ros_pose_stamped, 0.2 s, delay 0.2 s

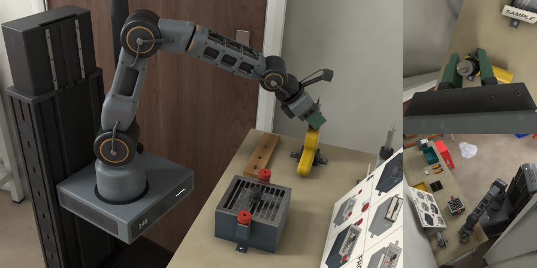R 495 316 131, 53 45 -72, 65 -76 1, 28. Base. Camera 858 -765 740, -48 71 -52, 82 57 2
pose: {position: {x: 0.4948, y: 0.3160, z: 0.1314}, orientation: {x: -0.868, y: -0.324, z: -0.354, w: 0.128}}
gripper: {position: 0.0284}
base: {forward: 0.0000, left: 0.0000, turn_left: 0.000}

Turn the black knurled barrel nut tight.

pose: {position: {x: 0.4961, y: 0.3157, z: 0.1283}, orientation: {x: -0.916, y: -0.141, z: -0.371, w: 0.059}}
gripper: {position: 0.0002}
